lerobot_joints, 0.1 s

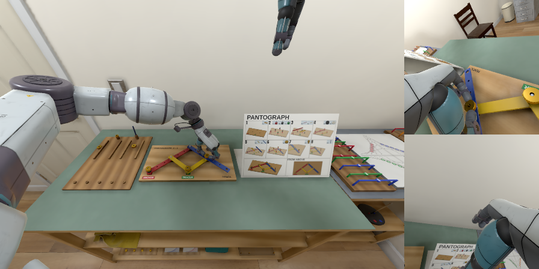R joints 137 29 -73 101 77 -105 74, 688 -13 529, 0 0 -100, 99 -11 0, 119, tips 21 -14 152, 30 130 154, 6 130 155. L joints 118 51 -110 100 123 -53 -67, 658 169 39, 0 3 -100, 16 99 2, 10, tips 24 -37 132, 26 -78 135, 9 -56 79. Torso joints 453. Base. Camera 209 30 570, 73 27 -63, 35 -94 0
{"right_j1.pos": 137.4, "right_j2.pos": 29.1, "right_j3.pos": -73.3, "right_j4.pos": 101.3, "right_j5.pos": 77.0, "right_j6.pos": -105.1, "right_j7.pos": 73.7, "right_grip.pos": 100, "right_thumb_x.pos": 21.3, "right_thumb_y.pos": -13.6, "right_thumb_z.pos": 151.9, "right_index_x.pos": 29.9, "right_index_y.pos": 129.6, "right_index_z.pos": 153.6, "right_middle_x.pos": 5.8, "right_middle_y.pos": 130.3, "right_middle_z.pos": 154.5, "left_j1.pos": 117.7, "left_j2.pos": 51.3, "left_j3.pos": -109.8, "left_j4.pos": 99.7, "left_j5.pos": 122.6, "left_j6.pos": -53.1, "left_j7.pos": -67.0, "left_grip.pos": 8, "left_thumb_x.pos": 24.3, "left_thumb_y.pos": -36.6, "left_thumb_z.pos": 132.3, "left_index_x.pos": 26.4, "left_index_y.pos": -77.8, "left_index_z.pos": 134.6, "left_middle_x.pos": 8.8, "left_middle_y.pos": -56.0, "left_middle_z.pos": 78.8, "t1.pos": 452.8, "forward.pos": 0.0, "left.pos": 0.0, "turn_left.pos": 0.0}

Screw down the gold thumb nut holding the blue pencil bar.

{"right_j1.pos": 137.3, "right_j2.pos": 29.2, "right_j3.pos": -73.4, "right_j4.pos": 101.3, "right_j5.pos": 77.0, "right_j6.pos": -104.9, "right_j7.pos": 73.7, "right_grip.pos": 100, "right_thumb_x.pos": 21.2, "right_thumb_y.pos": -13.5, "right_thumb_z.pos": 151.9, "right_index_x.pos": 30.0, "right_index_y.pos": 129.5, "right_index_z.pos": 153.6, "right_middle_x.pos": 5.7, "right_middle_y.pos": 130.2, "right_middle_z.pos": 154.5, "left_j1.pos": 115.2, "left_j2.pos": 44.7, "left_j3.pos": -106.7, "left_j4.pos": 91.6, "left_j5.pos": 126.8, "left_j6.pos": -71.4, "left_j7.pos": -91.0, "left_grip.pos": 0, "left_thumb_x.pos": 25.3, "left_thumb_y.pos": -42.6, "left_thumb_z.pos": 130.8, "left_index_x.pos": 27.4, "left_index_y.pos": -71.9, "left_index_z.pos": 132.8, "left_middle_x.pos": 8.8, "left_middle_y.pos": -56.1, "left_middle_z.pos": 78.8, "t1.pos": 453.3, "forward.pos": 0.1, "left.pos": -0.1, "turn_left.pos": 0.0}
